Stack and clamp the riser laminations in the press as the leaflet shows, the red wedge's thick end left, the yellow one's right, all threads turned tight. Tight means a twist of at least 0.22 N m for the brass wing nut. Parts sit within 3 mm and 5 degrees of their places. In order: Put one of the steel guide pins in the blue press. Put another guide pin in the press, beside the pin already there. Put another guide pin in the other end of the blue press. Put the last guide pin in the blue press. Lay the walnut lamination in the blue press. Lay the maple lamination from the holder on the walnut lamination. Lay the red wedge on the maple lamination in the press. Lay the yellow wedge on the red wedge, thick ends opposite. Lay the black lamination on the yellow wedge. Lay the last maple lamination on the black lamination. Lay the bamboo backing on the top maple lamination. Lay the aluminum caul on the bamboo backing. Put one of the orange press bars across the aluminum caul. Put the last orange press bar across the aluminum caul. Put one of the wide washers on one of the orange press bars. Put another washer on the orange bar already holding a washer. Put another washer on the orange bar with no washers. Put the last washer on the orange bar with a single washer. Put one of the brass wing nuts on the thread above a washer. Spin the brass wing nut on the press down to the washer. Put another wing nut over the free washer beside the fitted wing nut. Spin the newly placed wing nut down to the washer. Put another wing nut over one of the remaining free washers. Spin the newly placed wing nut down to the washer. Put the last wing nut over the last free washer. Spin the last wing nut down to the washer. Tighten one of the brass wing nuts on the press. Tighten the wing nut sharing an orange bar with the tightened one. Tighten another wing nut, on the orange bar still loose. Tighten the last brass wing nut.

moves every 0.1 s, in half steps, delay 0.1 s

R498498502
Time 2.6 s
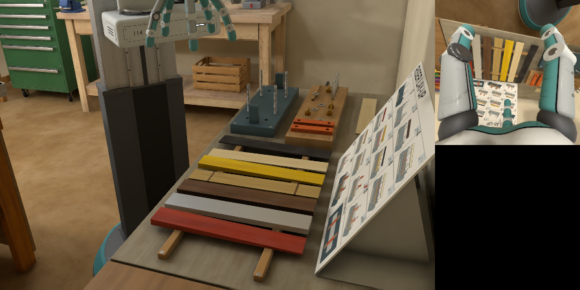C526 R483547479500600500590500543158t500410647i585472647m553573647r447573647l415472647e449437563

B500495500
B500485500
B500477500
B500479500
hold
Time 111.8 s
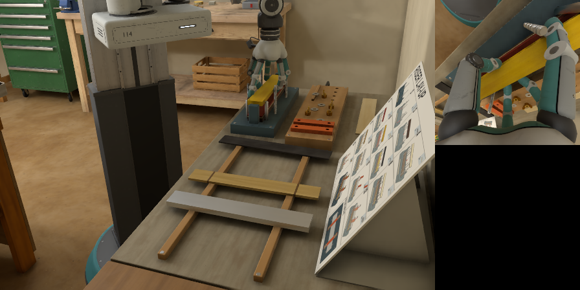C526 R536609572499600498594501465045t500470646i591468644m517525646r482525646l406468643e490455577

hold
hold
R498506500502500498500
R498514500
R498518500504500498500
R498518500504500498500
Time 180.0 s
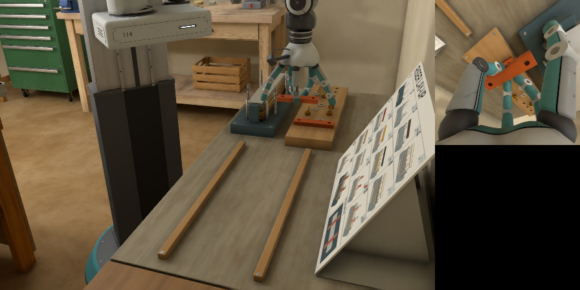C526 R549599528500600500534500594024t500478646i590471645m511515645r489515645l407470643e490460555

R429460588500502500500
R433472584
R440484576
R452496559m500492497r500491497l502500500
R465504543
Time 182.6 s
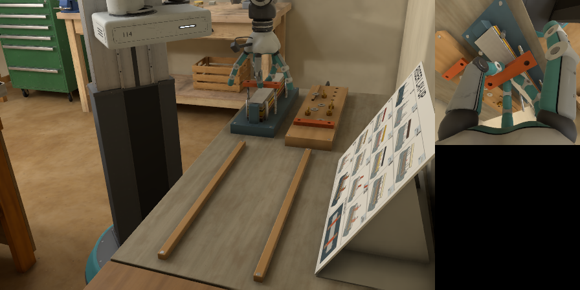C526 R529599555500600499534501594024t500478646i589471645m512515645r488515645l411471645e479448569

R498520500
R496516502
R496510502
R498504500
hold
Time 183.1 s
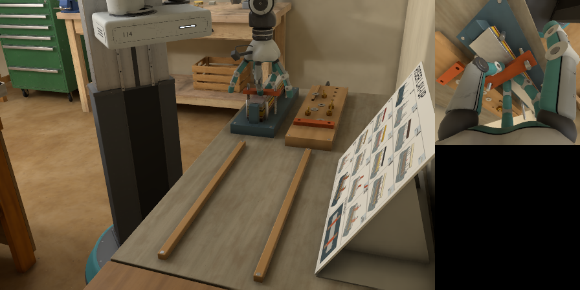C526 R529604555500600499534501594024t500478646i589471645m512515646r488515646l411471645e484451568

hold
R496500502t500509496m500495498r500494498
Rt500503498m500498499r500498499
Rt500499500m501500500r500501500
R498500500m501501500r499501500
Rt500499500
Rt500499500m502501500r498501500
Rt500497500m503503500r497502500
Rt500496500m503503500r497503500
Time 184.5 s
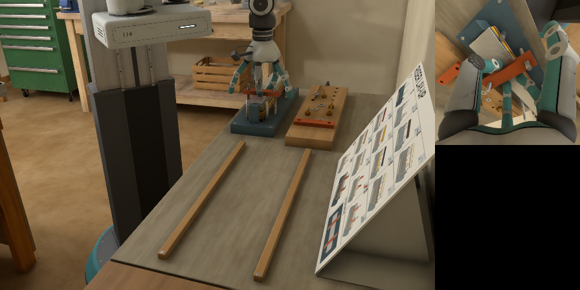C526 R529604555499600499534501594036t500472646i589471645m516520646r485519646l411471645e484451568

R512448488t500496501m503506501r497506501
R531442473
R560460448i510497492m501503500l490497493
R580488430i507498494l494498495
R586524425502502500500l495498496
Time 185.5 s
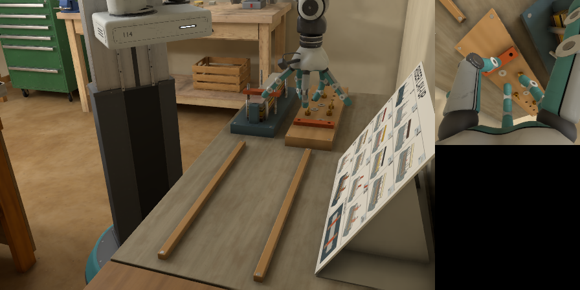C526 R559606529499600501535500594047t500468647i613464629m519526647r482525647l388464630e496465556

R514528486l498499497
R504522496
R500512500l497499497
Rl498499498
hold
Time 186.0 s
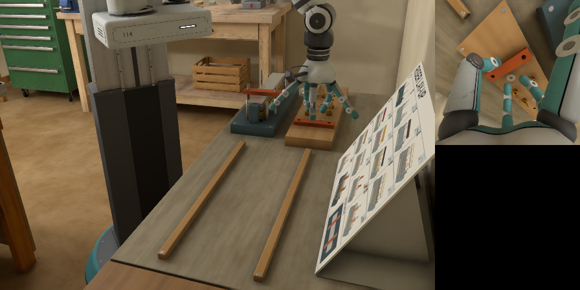C526 R563612526500600500535500594047t500468647i613464629m519526647r482525647l390464632e500473553

Rl497499497
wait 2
R498500502t500505500m498497500r502497500l498499498
R498504502t500506500m497496500r503496500
R498508502r503496500
R496510502t500503499m499499500r501498500l499500499
R496514502t500506497i497501503m497496498r503496498l500501500
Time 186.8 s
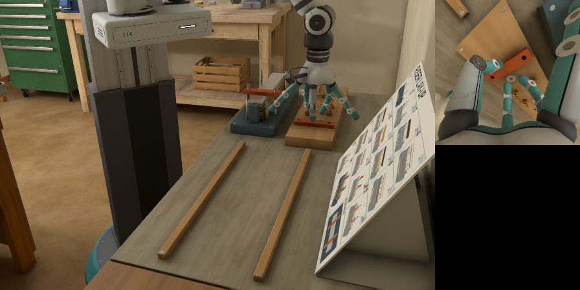C526 R563614526500600500535500594038t500474647i613464629m516522647r484522647l388463630e501474553

R498518502500502498500t500501500i500500501m499499500r501499500l499500499
R498520500l497499497
R496518500500500500500t500497501
Rl497499497
R498500502i501499499
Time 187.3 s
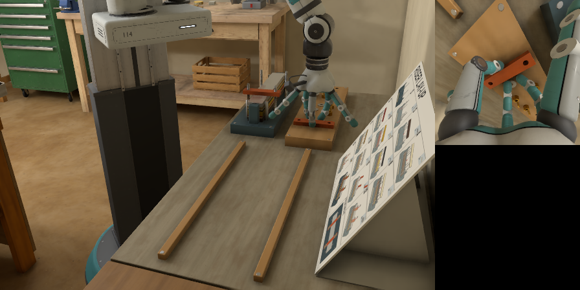C526 R563619526500600500535500594035t500475647i612464630m515521646r485521647l389464631e503477552

Rt500502500m499499500r500499500l499500499
Rt500505500m497496500r503496500
Rt500509500i501500499m495493500r505493500
Rt500510500m494491500r506492500l498499498
Rt500501499m500499499r500499499l498499498
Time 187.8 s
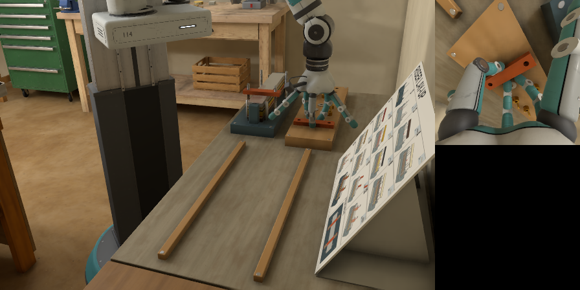C526 R563619526500600500535500594027t500478647i612463630m512518647r488517647l389464631e503477552

Rt500505495i498501502m498497496r502496496l501500500
Rt500509493i494502505m496494494r504493494l504501504
Rt500511493l507502506
Rt500511495i494502505m497493497r504492496l506502505
Ri494502505l506502505
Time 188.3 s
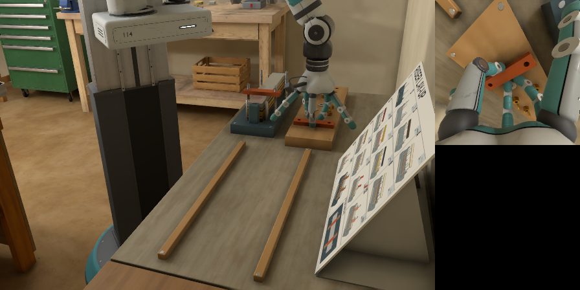C526 R563620526500600500535500594024t500479645i607465634m511517645r489517646l394466636e503477552

R498496500i494502505l505502504
Ri494502504
Ri494502504r503491496
Ri494502504l502500501
Ri493502504
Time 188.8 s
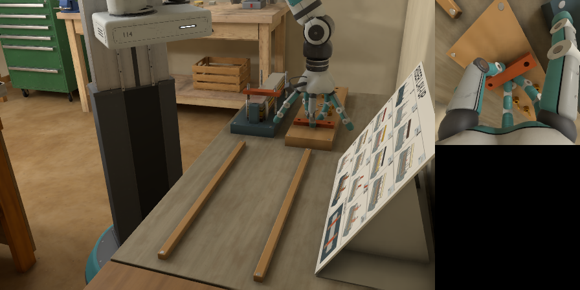C526 R563619526500600500535500594024t500479646i599468640m511517645r489517646l399467639e503477552

hold
R498496502m498493497l502501501
Ri497501501l503501502
Ri497501501l503501502
Ri497501501l503501502
hold
R496486500
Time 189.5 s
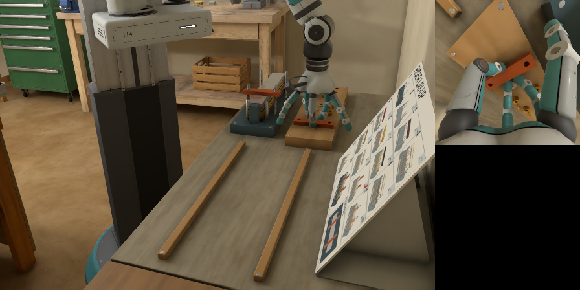C526 R563619526500600500535500594024t500479646i590471644m511517645r489516646l404469642e503477552

R496472500
R498454504
R496438508i499500501m499493497r502490495
R489430526
R480434553
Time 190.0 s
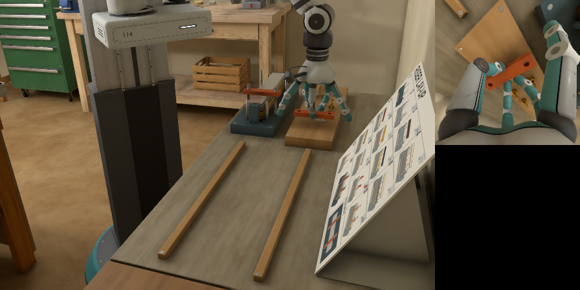C526 R562611527500600500535500594024t500479646i590471645m511517645r489516646l405469643e500471554

R472442581500498500500
R465450599
R463458609
R461470613500498500500
R461478615
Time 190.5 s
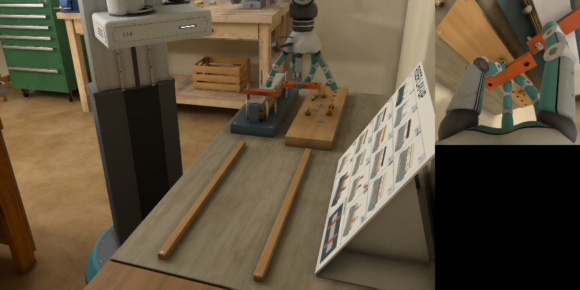C526 R555597549501600500534500594024t500479646i589471645m511516645r488516646l405469643e490456567

R461482615502498502500
R463486611502496502500
R463488605
R467490589t500512494m500493497r502491496
R476494567
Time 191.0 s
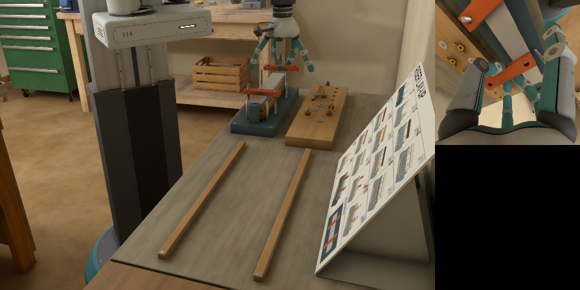C526 R544592582500600499532501595024t500479646i589471645m511516645r488516646l405469643e481448583

R485504542
R493514518
R496514504
R498506500
hold
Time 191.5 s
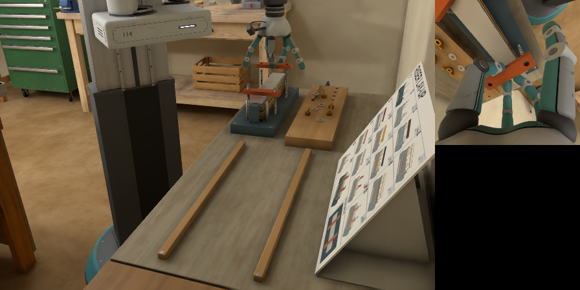C526 R542595590500600500532500595024t500479646i589471645m511516645r488516646l405469643e482449586

hold
R498496500
hold
hold
Rm501493498r501490496
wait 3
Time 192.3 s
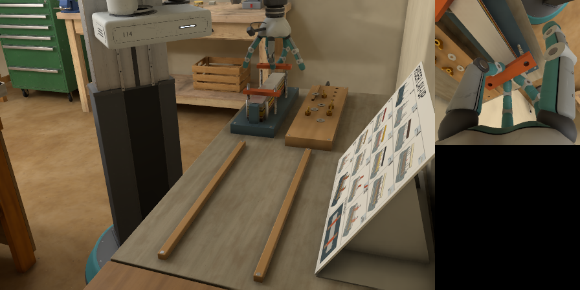C526 R542595590500600500532500595024t500479646i589471645m512516646r488516646l405469643e482449586

hold
R498498500
hold
R498498498
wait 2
R498502500500502500500
R496506500500504500500
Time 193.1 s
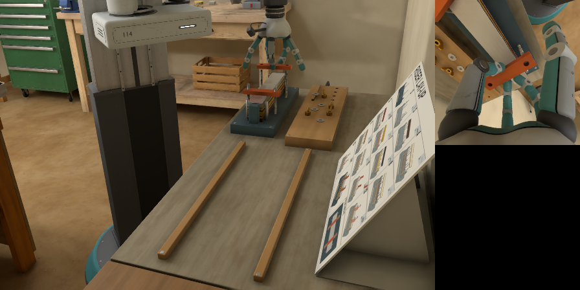C526 R542596590500600500532500595024t500479646i589471645m512516646r488516646l405469643e483449586

R496508500
R498506500
R498504500
R498504498
hold
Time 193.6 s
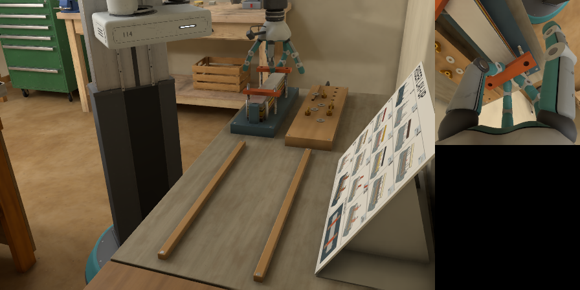C526 R542598590500600500534500594024t500479646i589471645m512516646r488516646l405469643e485451586

R498498500
hold
Rt500513493m501494498r500490496
hold
hold
R498506500
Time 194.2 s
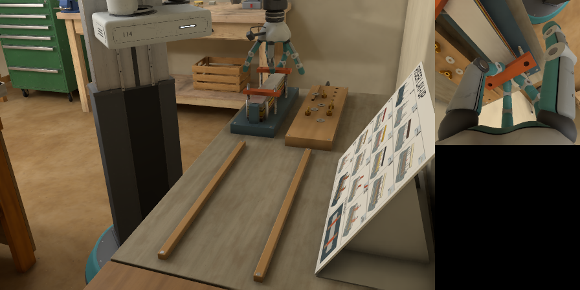C526 R542598590500600500534500594024t500479646i589471645m512516646r488516646l405469643e485451586

R498516500
R498522500
R498520500
R498516500
R498510500
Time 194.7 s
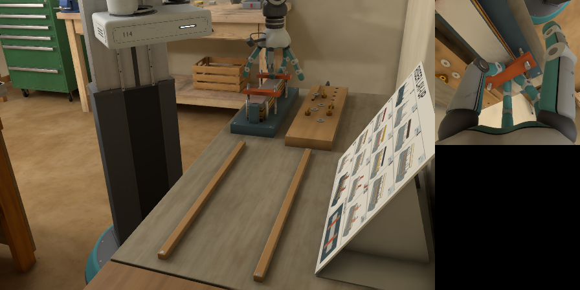C526 R542604590499600500534500594024t500479646i589471645m512516646r488516646l405469643e489454586

R498504500
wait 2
R498500500t500506497m501497499r500495498
Rt500501500m500499500r500499500
Rt500499500m500501500r500501500
Rt500499500m501501500r499501500
hold
Rt500499500m502501500r498501500
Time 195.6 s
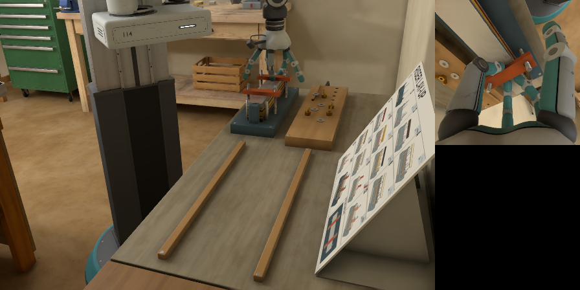C526 R542605590500600500534500594028t500477646i589471645m512518646r488518646l405469643e490454586

Rt500496500m503502500r497502500
Rm502502500r497503500
Rt500496500r497503500
Rt500497500
R498492498
R498480498
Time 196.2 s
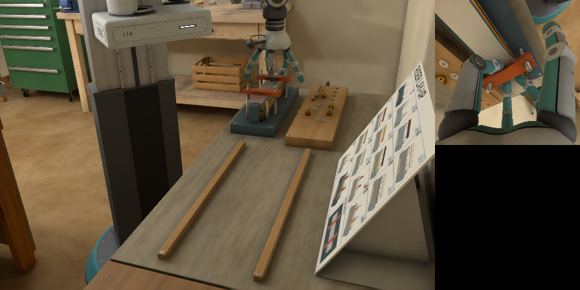C526 R542605590500600500534500594035t500473646i589471645m514520646r485520646l405469643e490454586

R498462500t500500501i509497495m501501500l493498496
R498444500t500501501i513496492m501501501l490497493
R496446500i517495489m501501501r500501501
R496462500i513496491m501501501l492497494
R498478500500500502500i510497492l491497493
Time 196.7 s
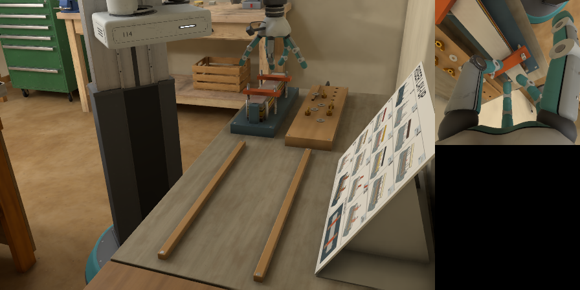C526 R542594590500600500534500594037t500473647i602467637m515521647r484521646l396466637e482449586

Ri508498494l492498493
Ri506498495
Rl496499496
hold
Rt500496501m502503501r498502501
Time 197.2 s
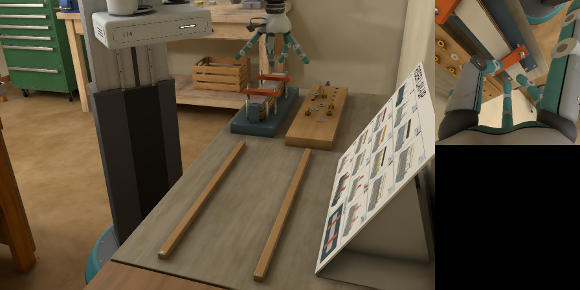C526 R542592590499600500534500594037t500474647i612464630m515521647r484522647l390465632e480448585

Rt500481505m511515505r490515505
Rt500462505i502499498m524533505r476533505
Rt500449501m529540501r471540501
Rt500456496m528538495r472538495l498499497
Rt500472495i501500499m518525494
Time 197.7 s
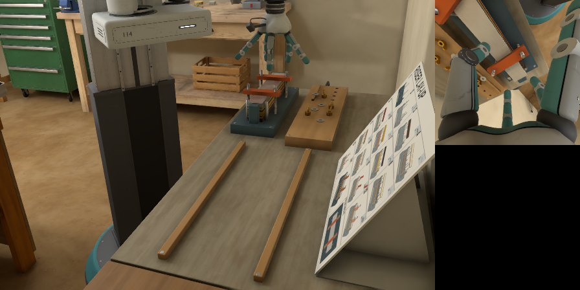C526 R542592590499600500534500594120t500430652i612463629m539554652r460554652l390465632e480448585

Rt500486496
Rl498499498
Rl495499496
R498498500500502500500t500504500m500499500r501499500
R500498500500508500500t500509500m497496500r503496500
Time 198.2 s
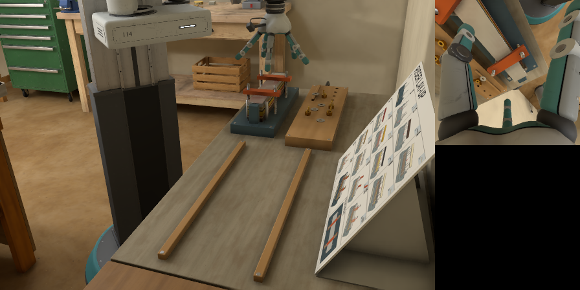C526 R542592590499600500534500594158t500409647i611464631m553572647r448572647l391465633e480448585

R504498500500516500500t500511500m495494500r505494500l497499497
R506500498500526500500t500511500m494492500r506492500
R508500496500534500500t500508499m494492499r506492499
R510498496500536498500t500506499m494491499r506491499
R512498498500538498500t500504500m494491500r506491500
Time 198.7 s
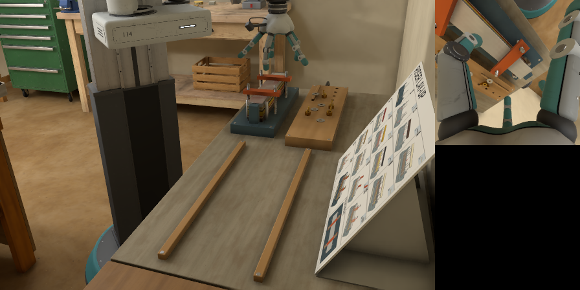C526 R544592589499600500554501584135t500425647i611464631m545562647r455562647l389464631e482448585

R510498498500538500500t500505500m494491500r506491500
R510498498500538500500t500506500m493491500r507491500
R510498498500538500500t500507500m493491500r507490500
R510500498500536500500t500508500m493491500r507490500
R510500498500536500500t500508500m493491500r507490500
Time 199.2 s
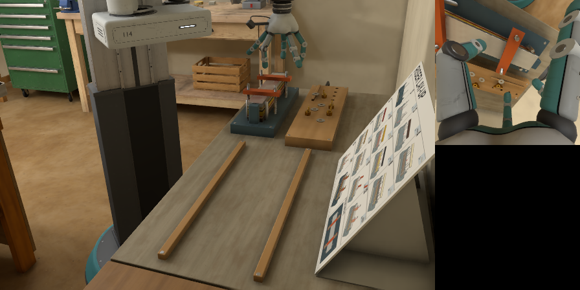C526 R547592589499600500580501559108t500433647i611464631m535549647r465548646l389464631e483450585

R510498498500538500500t500508500m493490500r507490500
R510498496500538498500t500508500m493490499r507490498
R510500496500538498500t500508500m493490495r507491494
R510500498500538500500t500509500m493490492r507491491
R510498498500536500500t500510500m494491489r506492489
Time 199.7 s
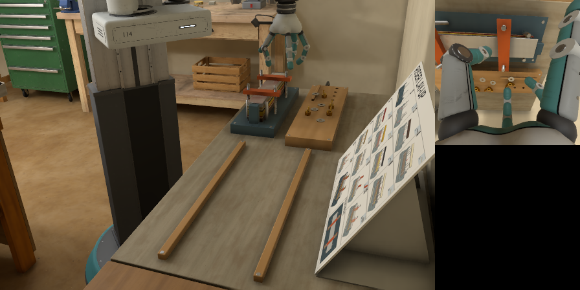C526 R551592588499600500597500523072t500447647i611464631m524533642r477532641l389464631e486451585

R510498498500536500500t500511497m494492490r506492491
R510498498500538500500t500512493m494492493r506492494
R510498498500538500500t500511490m494492497r507491498
R510498496498538500500t500510488m496495499r503495499
R510500496498538500500t500510492m497496500r503496500
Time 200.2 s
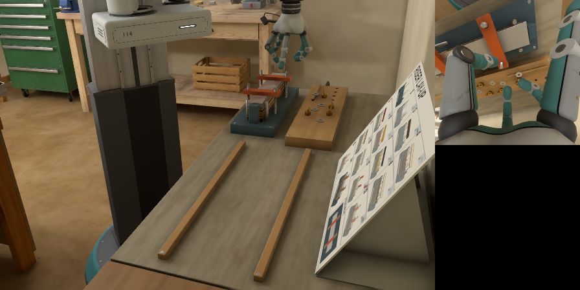C526 R554592588499600500599501488041t500465637i611464631m515521633r485520633l389464631e487453585

R510500498500536498500t500510496m498497500
R510498498500536498500t500508499
R510498498500538500500t500507500r501499500
R510498498500538500500t500495501i501500499m499499499r501498499l499499498
R510498498500538500500t500502500m499500500r500499500l498499498
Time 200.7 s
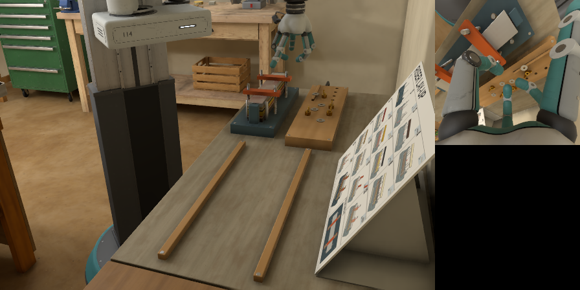C526 R557592587499600500590500457030t500476633i611464631m513518633r487518633l389464631e489454585

R510500498500538500500t500502499m499499500r501499500l498499498
R510500498500536498500t500508496i500500499m498497498r502498498l499500499
R510498498500536498500t500508496i497501502m497495497r504496497l503501503
R510498498500538500500t500500501i504499496m501501500r499501500l498499498
R510498498500538500500i505498495
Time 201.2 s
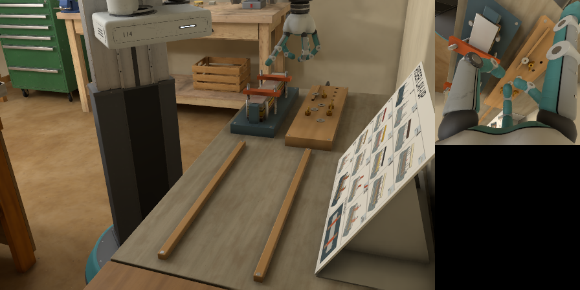C526 R561593587500600500566500425021t500481630i606466635m511515631r489515630l391465633e491456584

R510498498500538500500i508497492m502503502r498503502
R510498498500536500500
R510500498500536500500i504499496
R510500498500538498500i504499496
R510498498500538498500
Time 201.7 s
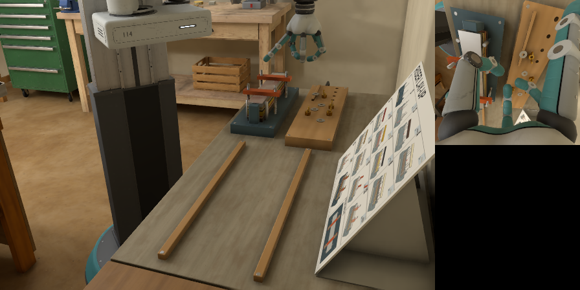C526 R565593586500600500535500406028t500477633i610465632m513518632r487518632l387463629e493457584

R510498498500538500500
R510498498500538500500
R510498498500536500500
R508498498500536500500
R510500498500538498500
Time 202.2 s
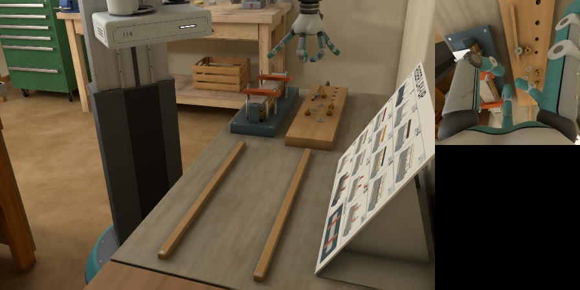C526 R568593586499600500500500400028t500477633i610465632m513518632r487518632l387463629e495459584

R510498498500538498500
R510498498500538500500
R510500498500538500500
R510502498500536500500
R510502498500536500500
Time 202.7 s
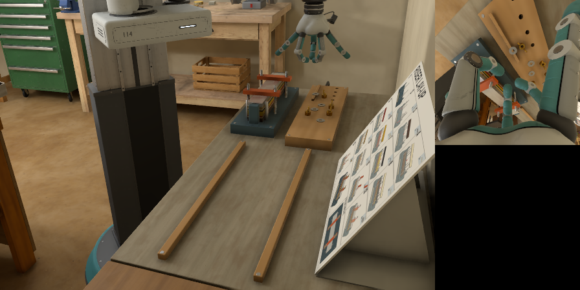C526 R571593585500600500468500405028t500477633i610465632m513518632r487518632l387463629e496460584

R510504498500538500500
R510506496500538498500
R508514496500536498500
R508522498500534500500
R506544500500524500500
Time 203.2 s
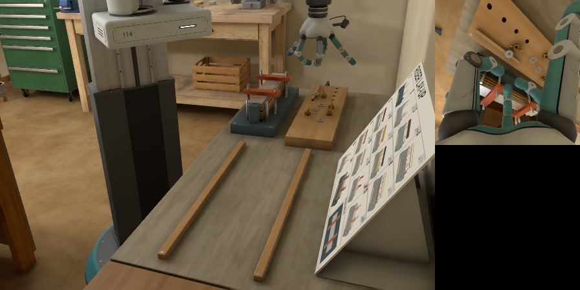C526 R575597585500600500435500424028t500477633i610465632m513518632r487518632l387463629e500464583

R502568500500512500500
R500574500
R498562500500502498500
R496544500
R496528500
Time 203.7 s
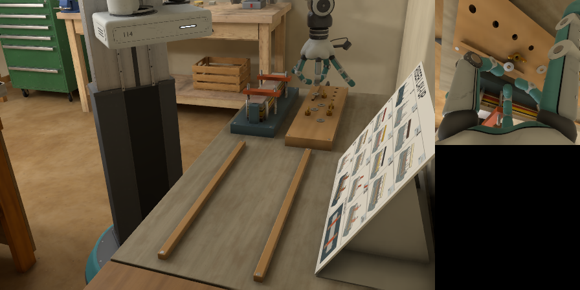C526 R575613585500600500430500429028t500477633i610465632m513518632r487518632l387463629e507473583

R498514500
hold
hold
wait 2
R498504498t500498499m502502500r498502500
R500510498498500500500
